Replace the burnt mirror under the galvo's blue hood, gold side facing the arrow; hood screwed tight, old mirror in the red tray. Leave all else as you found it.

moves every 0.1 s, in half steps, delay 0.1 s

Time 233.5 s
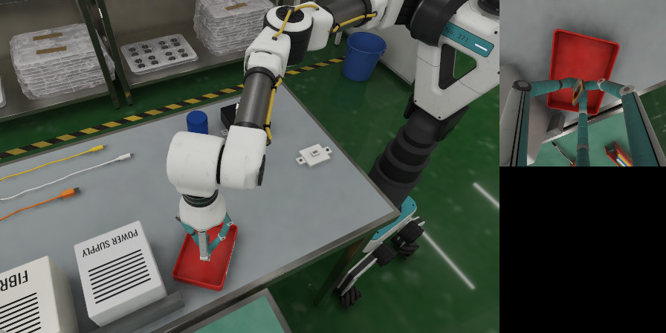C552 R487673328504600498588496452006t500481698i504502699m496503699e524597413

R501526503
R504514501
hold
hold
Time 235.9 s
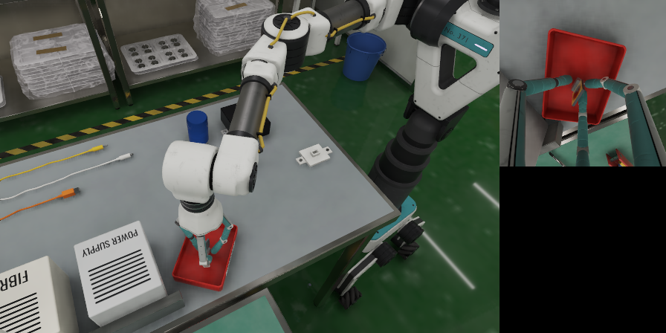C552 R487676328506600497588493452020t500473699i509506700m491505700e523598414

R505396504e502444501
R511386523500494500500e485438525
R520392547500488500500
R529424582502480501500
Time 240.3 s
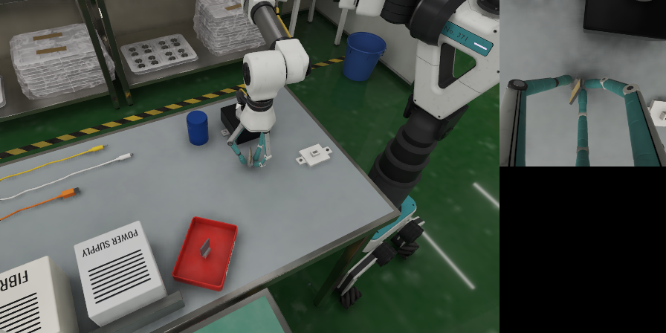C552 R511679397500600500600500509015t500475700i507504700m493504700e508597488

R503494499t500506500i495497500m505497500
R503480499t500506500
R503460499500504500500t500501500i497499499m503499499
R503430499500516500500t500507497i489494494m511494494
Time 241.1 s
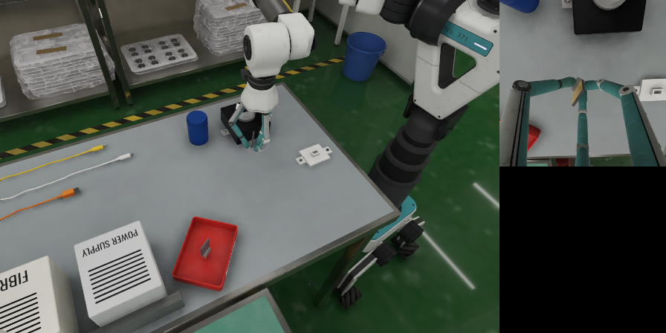C552 R511659399500600500598500481006t500481698i504502699m496502699e509588491

R487426588501590498500e528476586
R481458610501592498500
R479482622501590498500
R479500622502580501500
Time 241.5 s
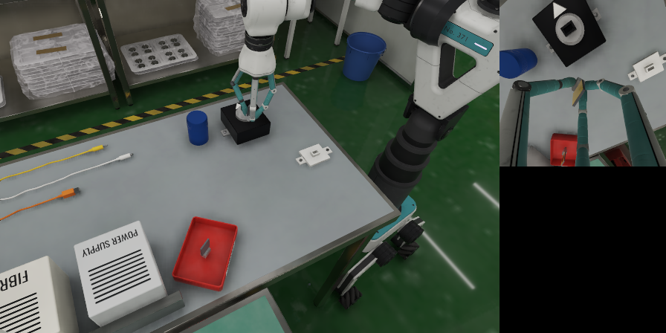C552 R508650416500600499575499434006t500481698i504502699m496502699e514585508

R483512612503568499500
R487526580503548499500
R495534547502530501500
R500528519502514501500
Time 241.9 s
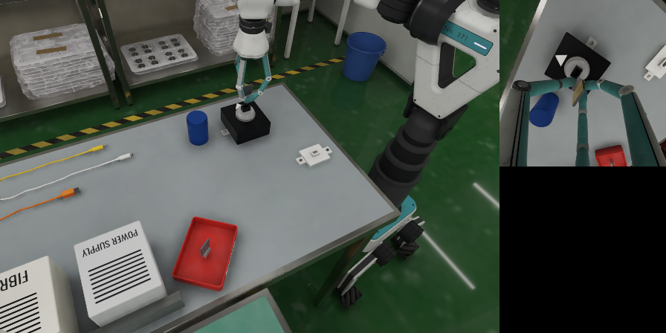C552 R505654432500600499549499413006t500481698i504502699m496502699e521589522

hold
hold
hold
hold
R502502501494498498500
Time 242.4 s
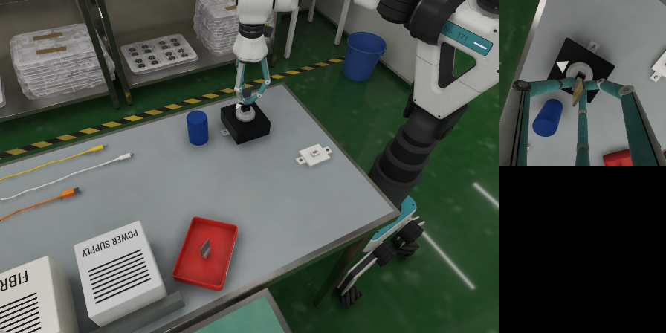C552 R505656433500600500547500412006t500481698i504502699m496502699e522590522

R504506501491498497500
R503510503489498496500
R504510501
R504512501
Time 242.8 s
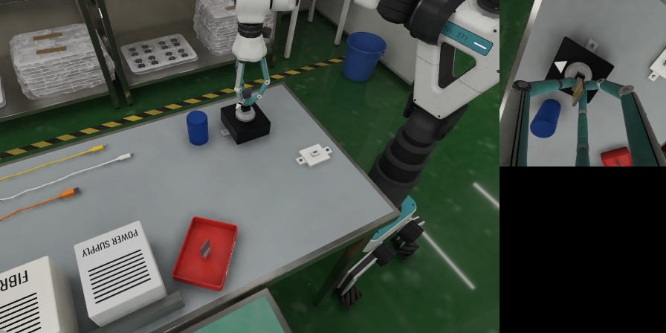C552 R505658433502600495548494412006t500481698i504502699m496502699e524591526

R504512499
R503512499
R503510499
R503508499
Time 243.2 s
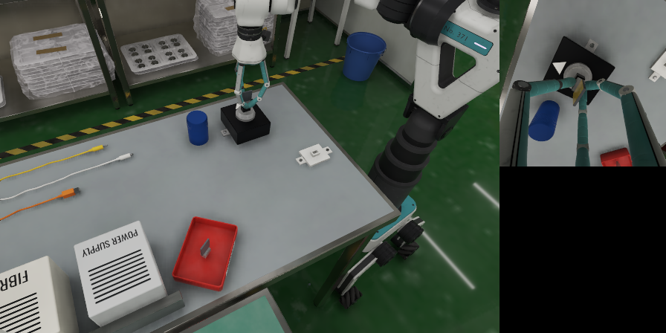C552 R505660433502600495548494412006t500481698i504502699m496502699e524592526

hold
hold
Rt500513496i482489491m519489491
R502500501500498500500t500504499i494496498m506496498
R502500501500496500500t500499500i501500500m499500500
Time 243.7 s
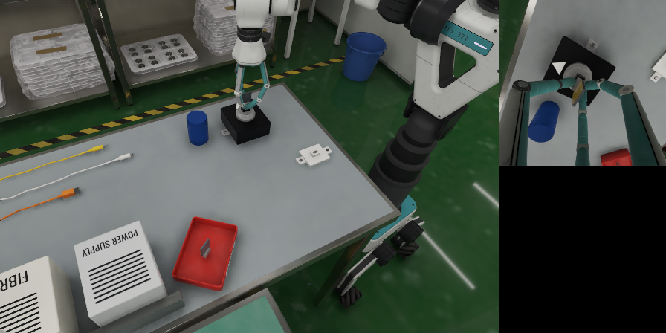C552 R505660433502600494548494413007t500480698i504502699m496502699e524592526

R502498501t500499500i501501500m499501500
R504486501t500499500i501501500m499501500
R504466499t500498500i502501500m498501500
R504440499t500494500i506503500m494503500
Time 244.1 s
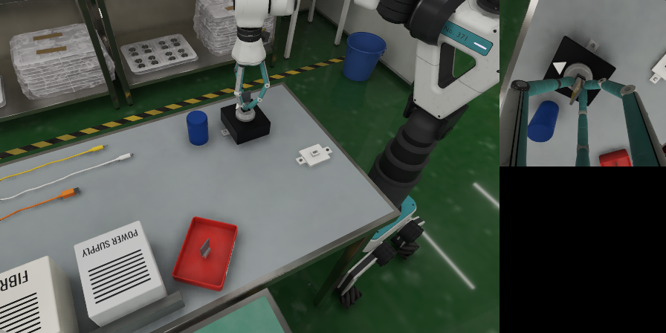C552 R505659433503600494549494413012t500477699i506504700m494504700e524592526

R501420498500496500500t500488501i515508500m485508500
R487404494502476501500t500484501i520511500m480511500e491468484
R470400488502454501500t500483501i520511500m480512500
R445428477504434501500t500483500i518510500m483510500
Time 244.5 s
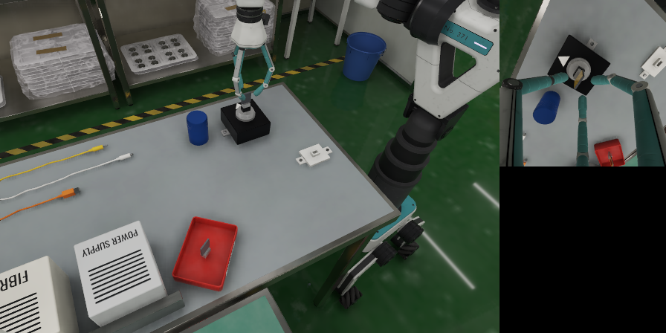C552 R503644432503600495559494420055t500459700i526515700m473515700e523587523

R422466467503422503500t500490500
R409496463503416503500t500497500
R407508464502412505500t500502500e469498443
R408516466502412507500t500503500e471500442
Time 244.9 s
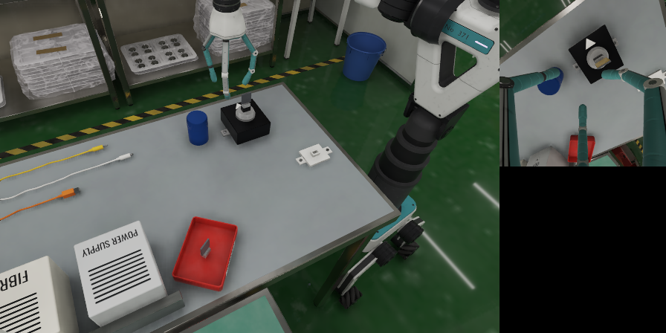C552 R488641427504600498590496456077t500451700i537521700m463521700e517585513

R412526468502412507500t500504500e475502445
R420542468500418506500t500504500
R437560474500428506500t500504500
R459564484500446506500
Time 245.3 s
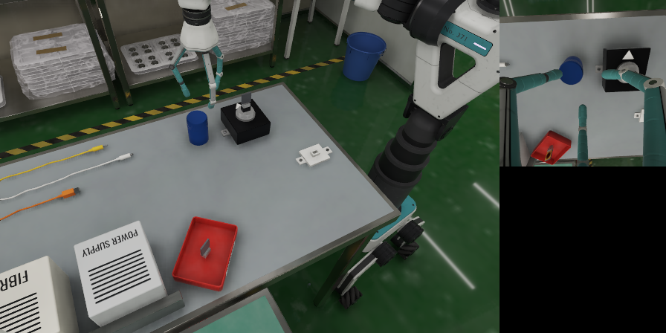C552 R474648422502600500600498504074t500456700i537521700m463521700e513586504

R479554493501464504500
R494530498499480504500
R503512499
hold
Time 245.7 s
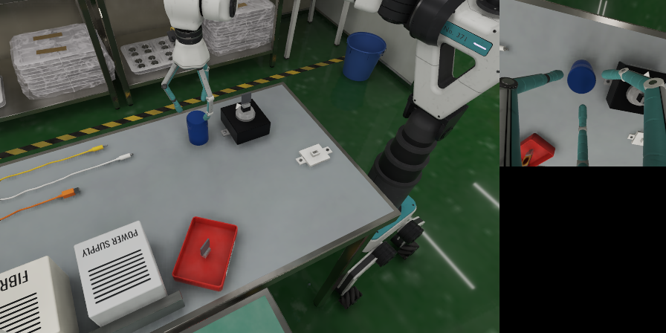C552 R471655421500600500598500520073t500457700i537521700m463521700e512589503

hold
R503512499
R501526498
R502542501
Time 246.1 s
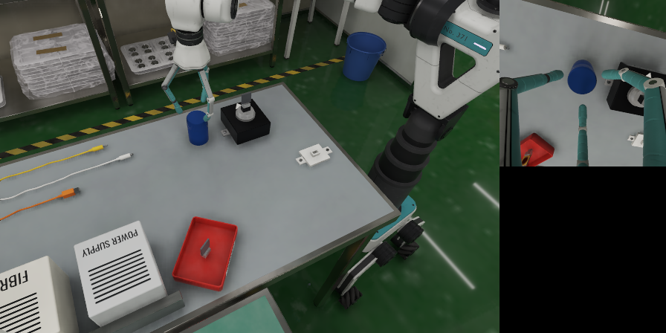C552 R471657420500600500598500520073t500457700i537521700m463521700e512590503

R502548501
R502546501502500501500
R503536499
R503520499
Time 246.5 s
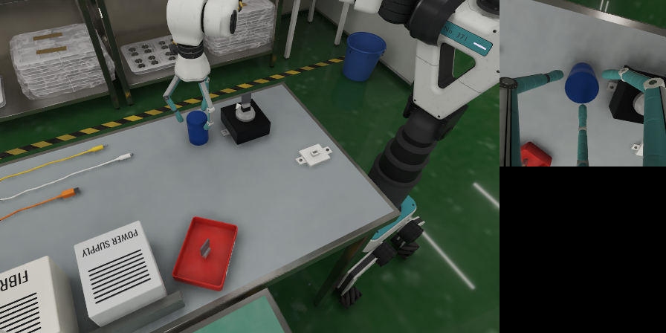C552 R470665421500600500598500520073t500457700i537521700m463521700e512593503

R504508499500500500500
hold
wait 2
Rt500505500i495498500m505497500
hold
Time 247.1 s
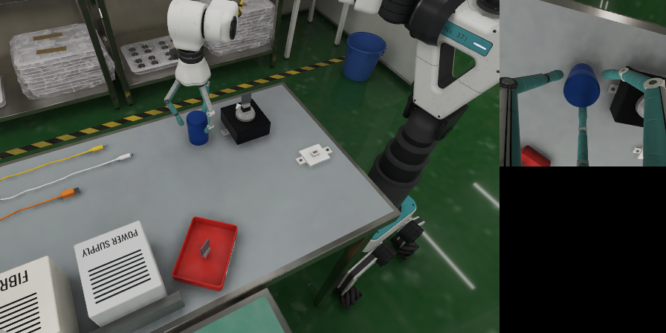C552 R471666421500600500598500520073t500457700i537521700m463521700e512593503

Rt500505500i495497500m505497500
Rt500505500i495497500m505497500
Rt500506500i495497500m505497500
Rt500506500i495497500m505497500
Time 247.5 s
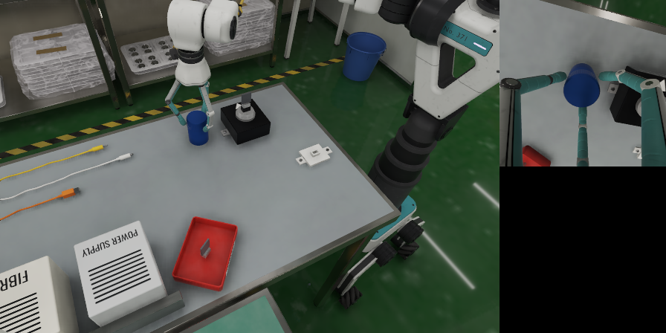C552 R471666421500600500598500520058t500464700i531518700m469518700e512593503

Rt500501500i495497500m500500499
Ri499499499m500500499
Rt500515496i483490495m519489495
Rt500530491i467481487m537479487
Rt500540486i454473479m549472478
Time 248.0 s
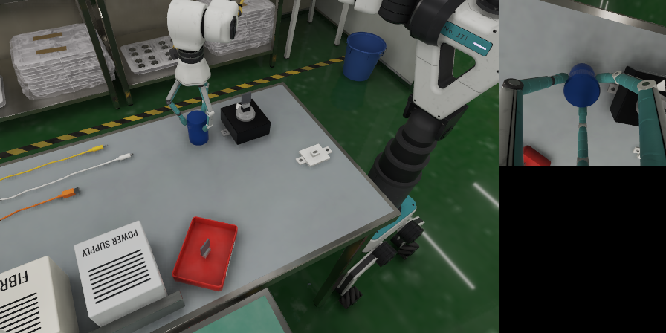C552 R471667421500600500598500520052t500468699i527516699m471517699e512593503

Rt500538487m548471478
R502488501t500536488i454473478
R502474501
R503450499500496500500i453473478e501478498
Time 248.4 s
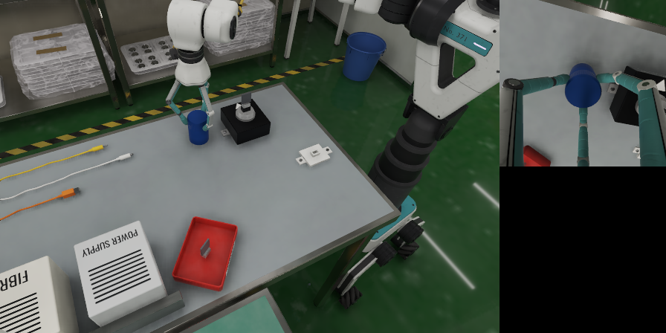C552 R470665421500600500598500520050t500470698i527516699m472518699e512593503

R503426499500486500500
R504400499500472500500
R504382499500454500500
R508372501500440500500
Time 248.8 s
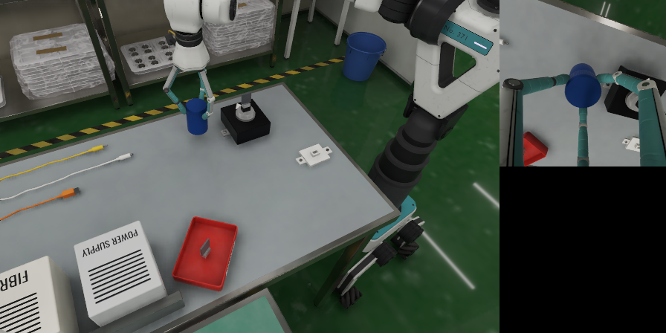C552 R470651421500600500594500534050t500470698i526516699m471517699e512588503

R520370505500430500500
R542386514500426500500
R571408528500422500500e516476535
R596440539500422500500e524486553
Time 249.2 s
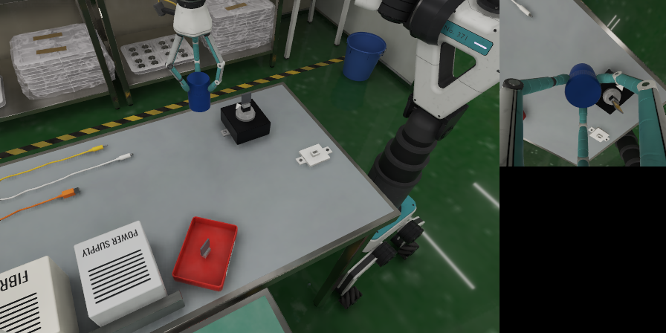C552 R476631423500600500571500570050t500470698i526516699m471517699e513582504

R613468547502424501500e529500569
R615488548503430499500e530508567
R609498546501442498500e529512563
R593500536501456498500e527510551
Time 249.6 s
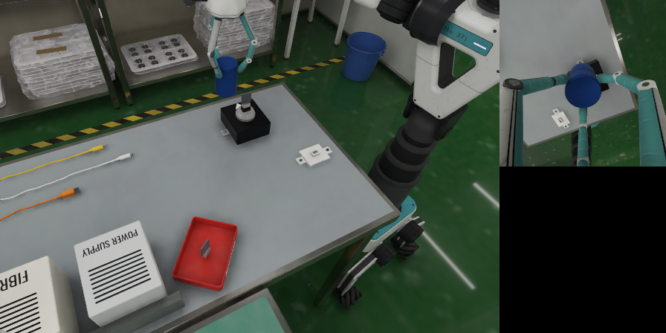C552 R495628431499600500536500593050t500470698i526516699m471517699e518582515

R573500527501470498500
R549498517501484498500
R526498509501492498500
Rt500535489i453474478
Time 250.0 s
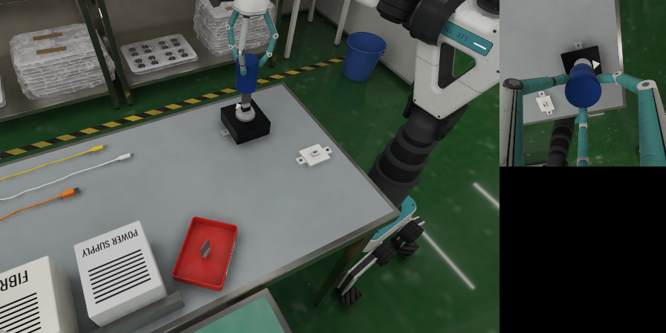C552 R504628435499600500523500597050t500470698i526516699m471517699e521583520

hold
hold
R503514499500498500500
R503536499500494500500
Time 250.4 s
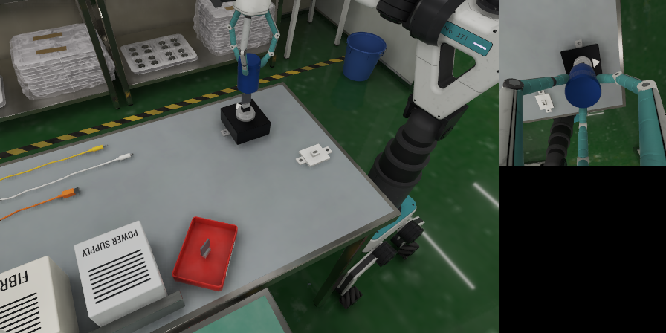C552 R504629435500600500522500598050t500470698i526517699m471517699e521583520

R504558501500488500500
R504570501500482500500
R504574501500480500500m549472478
R503572499500482500500
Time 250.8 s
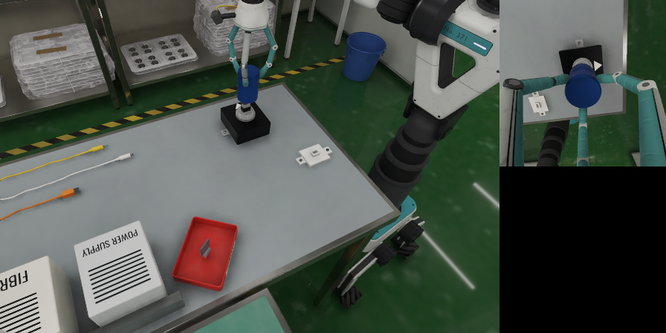C552 R504641435500600500513500599050t500470698i526517699m471517699e522587522

R503556499
R503540499
R504526501
R504520499
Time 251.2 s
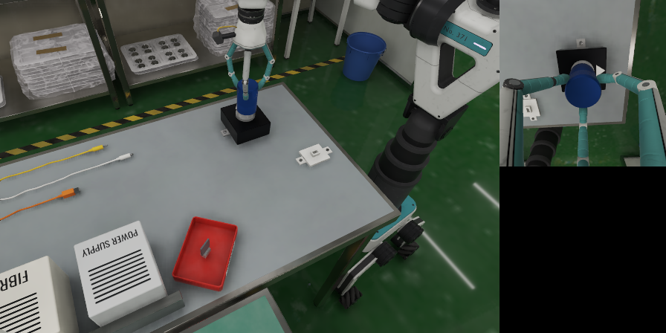C552 R504649435500600500509500600050t500470698i526517699m471518699e522590523

hold
R504504499
Rt500536488i451476478m547473478
hold
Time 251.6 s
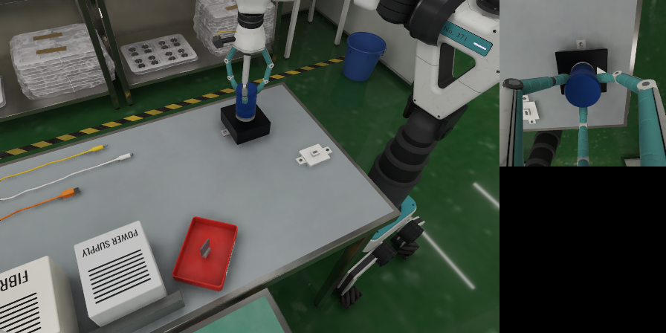C552 R504651435500600500509500600050t500469698i527515699m472517699e522591523

hold
R506500502500542500500
R506500502500588500500e505498510
R506500502498620499500
R506500502498632499500
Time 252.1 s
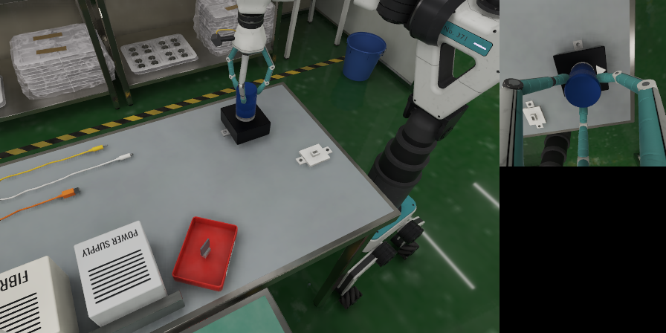C552 R504651435500600500537500593050t500469698i527515699m473517699e522590523

R506500502500634500500
R506500500501634498500e502498505
R506500500501634498500i451477478m547472479
R506500500500636500500
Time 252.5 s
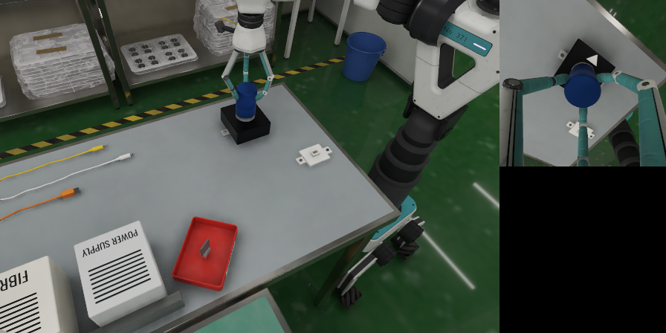C552 R504651435500600500592500540050t500469698i527515699m472517699e523590524

R506500500500636500500
R506500500500636500500e504498506
R504500499500634500500
R505498498500634500500
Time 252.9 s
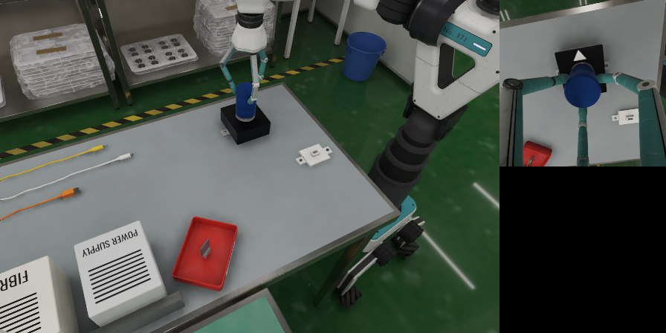C552 R504651435500600500592499462050t500469698i526516699m472517699e523590524

R505500498502634501500
R504500499502634501500
R504500499502634501500e502494505
R504498499500634500500
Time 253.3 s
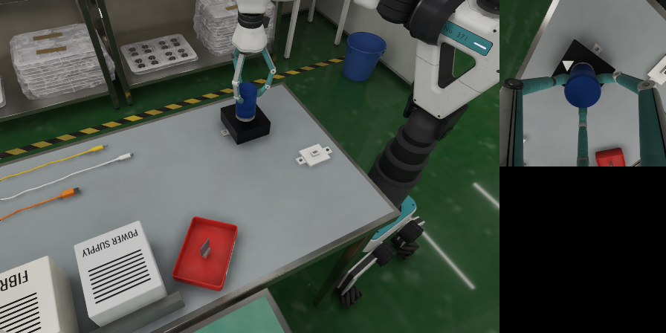C552 R504651435500600500538500407050t500469698i526516699m472517699e523590524

R503498499500634500500
R503500499500634500500
R503500499501634498500
R503500499501634498500
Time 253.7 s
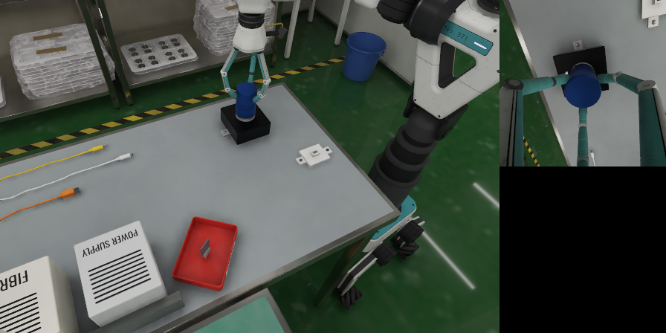C552 R504651435500600499460499408050t500470698i526517699m472517699e523589524

R502500501501634498500
R502500501503634499500e501494503
R502500501503634499500
R502498501502634501500t500534489m548473478
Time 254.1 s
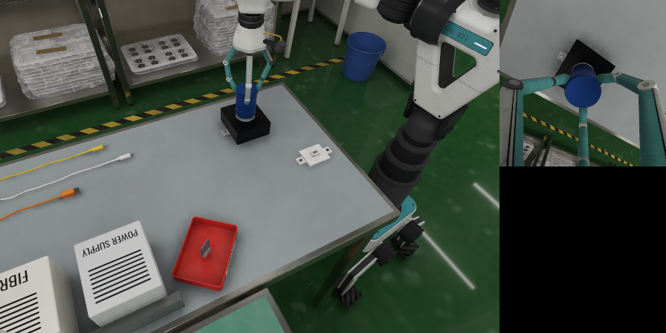C552 R504651434500600500407500464050t500470698i527517699m472517699e523588524

R504500501500634500500
R503500503500634500500
R503500503501634498500
R503500503501632498500e502498505
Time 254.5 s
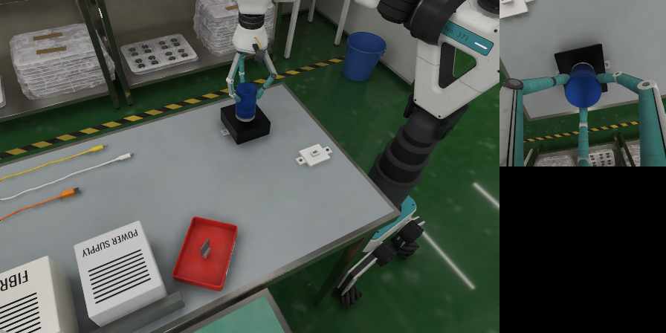C552 R504651434500600500409500541050t500470698i527516699m472518699e523589524

R504500501501632498500
R505500504500626500500
R506500502500590500500
R506498502500548500500i450478477m547472478
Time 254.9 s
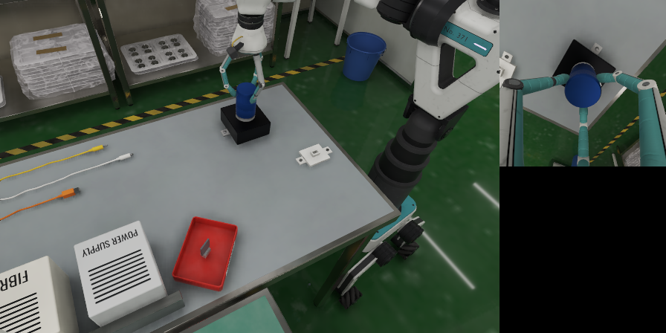C552 R504651434500600500463500593050t500469698i527516699m473518699e523588524

hold
hold
hold
hold
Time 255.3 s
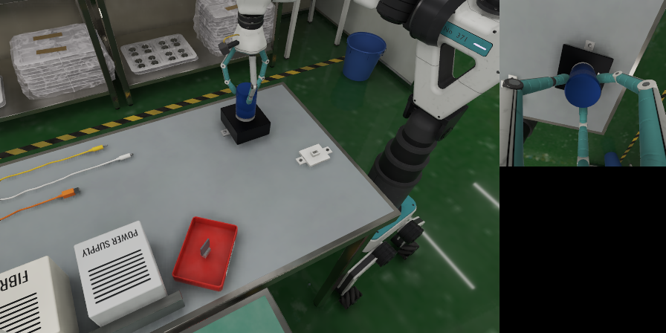C552 R504651434500600500475500597050t500469698i527516699m472517699e523588524

R504496499500500500500
hold
hold
R504496501
R504496499500500500500
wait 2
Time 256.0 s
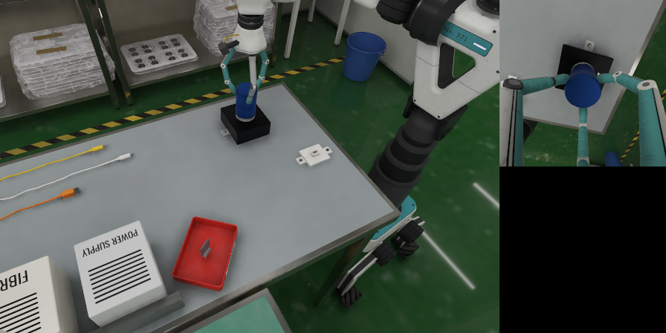C552 R504651434500600501476499597050t500470698i526517699m472517699e522588523

hold
R506498502498496499500t500524494i464483487m535480488
R505500504t500507499i489495498m511494498
R507500504498494499500t500499500i501500500m499500500
R506500502500494500500t500499500i501501500m499501500
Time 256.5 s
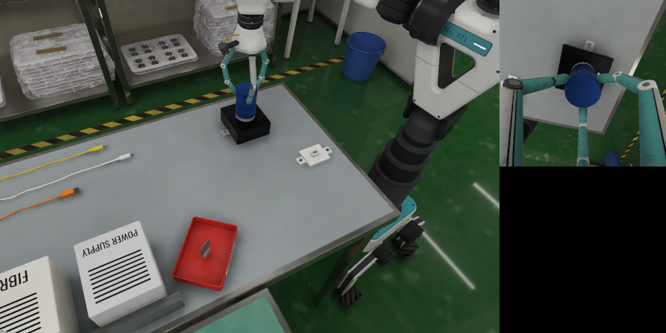C552 R504651434500600500475500597052t500468699i528517699m471517700e523588524

R506500502500490500500t500499500i501501500m498501500
R504500499500478500500t500499500i500501500m498502500
R504498499500444500500t500495500i504503500m496503500
R503498499500406500500t500494500i505503500m496502500
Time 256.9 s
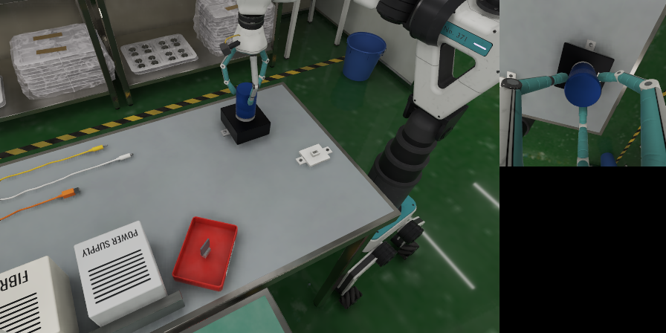C552 R504652435500600500467500594058t500465699i530518699m469519699e523589524

R503496499500378500500
R503496499500368500500i502500500
R502496501500364500500e504500508
R502496501500364500500
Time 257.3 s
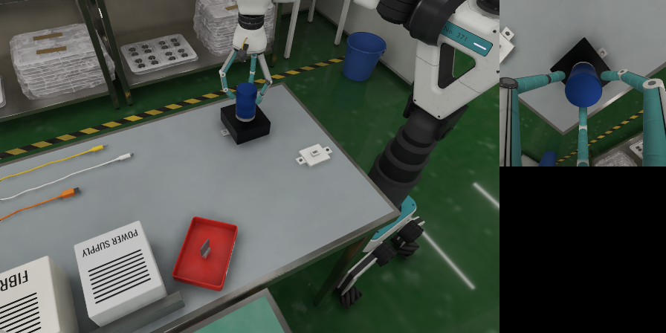C552 R504652435500600500414500551067t500460699i535520699m466520699e523589524

R502496501500364500500t500500501
R504498499500364500500
R503498499500364500500
R503498499500364500500e501502503
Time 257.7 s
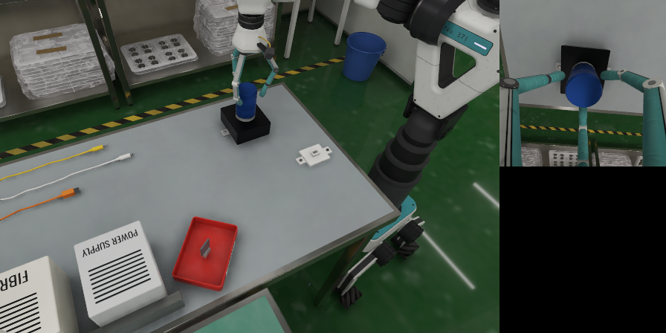C552 R504652435500600500404500473067t500460700i535520699m466520699e523590524

R503498499500364500500
R503496499500364500500
R504496499500364500500
R504496499500364500500e502500505
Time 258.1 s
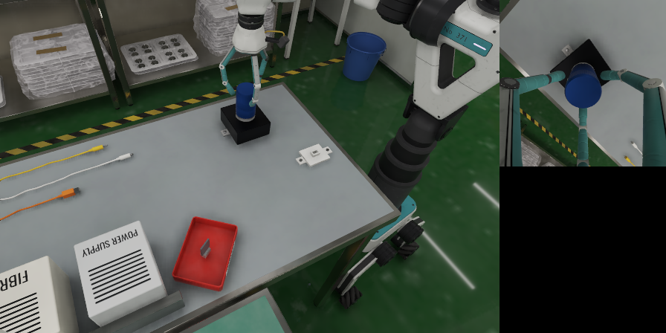C552 R504652435500600500453500412067t500460700i535520699m466520699e523590524

R503498499500364500500
R503496499500364500500
R502498501500364500500
R502498501500364500500
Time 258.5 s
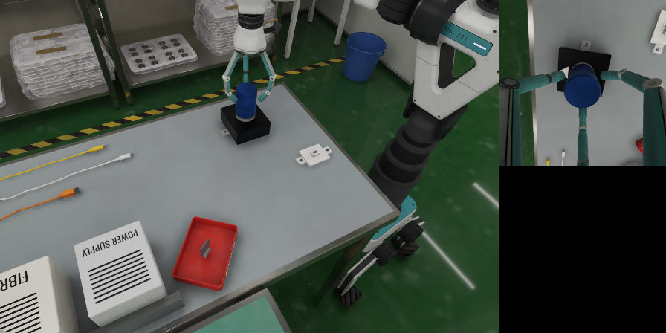C552 R504652435501600500531500405067t500460700i535520699m466520699e523590524

R503496499499364502500e504500508
R504498499500364500500
R503496499500364500500
R503498499500372500500
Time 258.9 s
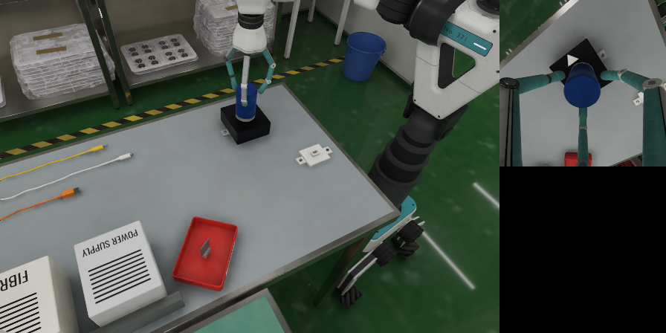C552 R504651435500600500590500457067t500460700i535520699m466520699e523590524

R503498499500410500500
R504498499500452500500
hold
hold
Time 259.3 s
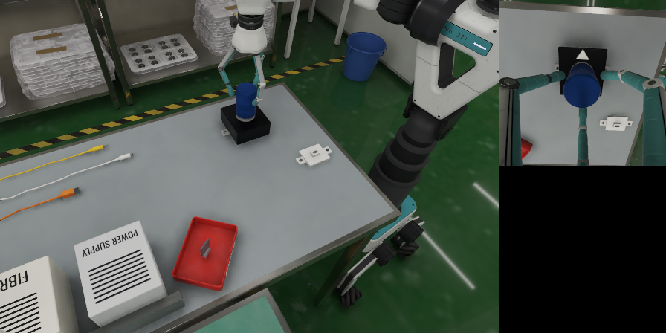C552 R504652435501600500600499505067t500460700i535520699m466520699e522591523

hold
hold
Rt500505500i496498500m504497500
hold
Rt500506500i496498500m504497500
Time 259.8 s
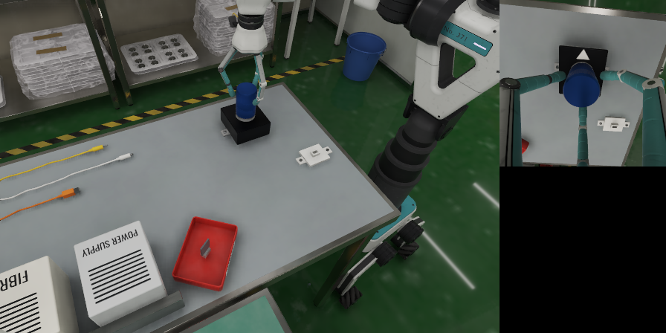C552 R504652435501600500600499506061t500463700i532519699m469518699e522591523

Rt500501500i496498500m504497500
Ri496497500m504498500
Ri496497500m501500500
Ri496497500
Rt500508498i492496498m509495498
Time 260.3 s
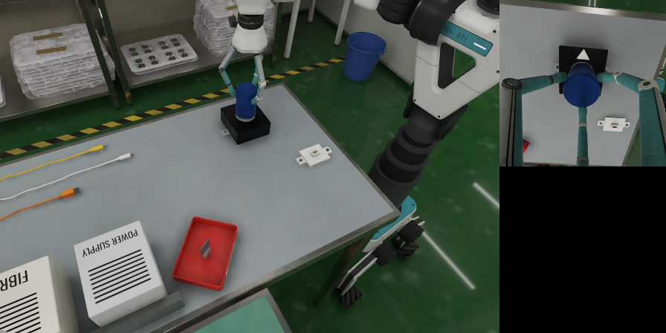C552 R504652435501600500600499506053t500465699i527516699m472516699e522591523

Rt500523494i475486492m527484491
Rt500536489i459477483m543475482
R503496499499524502500t500538487i455474479m547473478
R504496499499568502500
R504496499499608502500m545471479e504496506
R504496499500630500500
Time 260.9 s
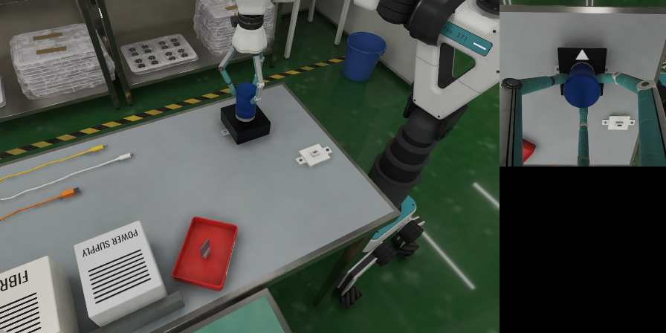C552 R504652435500600500599500484050t500467698i526515699m474517699e523591524

R504496499500636500500
R503496499500638500500
R502496501502638501500e502494505
R504496501502640501500
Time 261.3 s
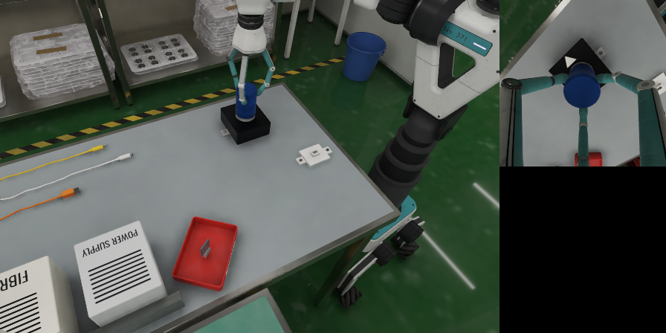C552 R504652435501600500557499418050t500468698i526516699m473517699e523590524

R504496501502640501500
R504496501502640501500
R504496501502638501500
R504496501502638501500
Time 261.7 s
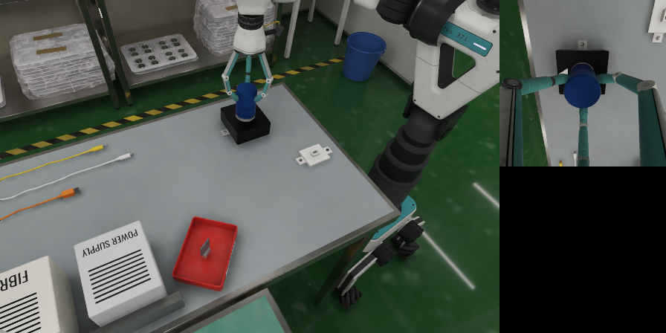C552 R504652434500600500478500402050t500468698i526516699m473518699e523590524

R504496501500638500500t500535489i455473479m544470479
R504496501500638500500e502496501
R504496501501638498500
R504496501503638499500i455474479m545469478
